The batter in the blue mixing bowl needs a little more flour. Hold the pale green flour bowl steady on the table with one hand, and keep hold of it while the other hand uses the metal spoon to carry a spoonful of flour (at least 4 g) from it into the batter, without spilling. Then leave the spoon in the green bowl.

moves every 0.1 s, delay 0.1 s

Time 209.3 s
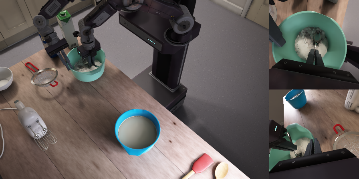C554 R417738456544576452417514446005e436661521 L441746472493600507577501564007e499644478

hold
L502499499
hold
hold
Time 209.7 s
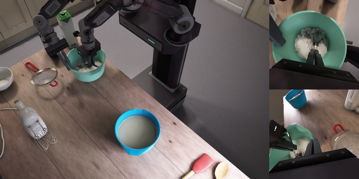C554 R417738456544576452417514446005e436661521 L441746472493600507577501564007e499644478

hold
hold
hold
hold
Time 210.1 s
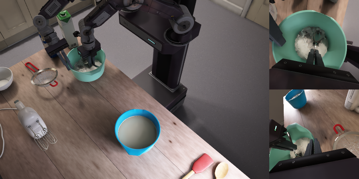C554 R417738456544576452417514446005e436661521 L441746472493600507577501564007e499644478

hold
hold
hold
hold
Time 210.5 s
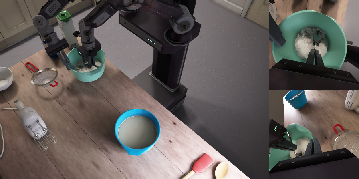C554 R417738456544576452417514446005e436661521 L441746472493600507577501564007e499644478

hold
hold
hold
hold
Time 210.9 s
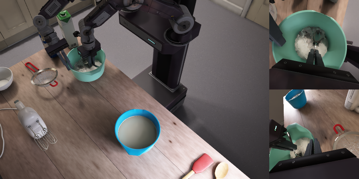C554 R417738456544576452417514446005e436661521 L441746472493600507577501564007e499644478

hold
hold
hold
hold
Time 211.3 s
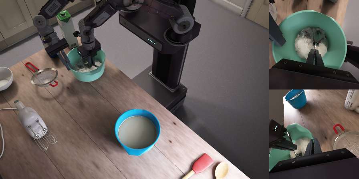C554 R417738456544576452417514446005e436661521 L441746472493600507577501564007e499644478

hold
hold
hold
L501500500500500500521
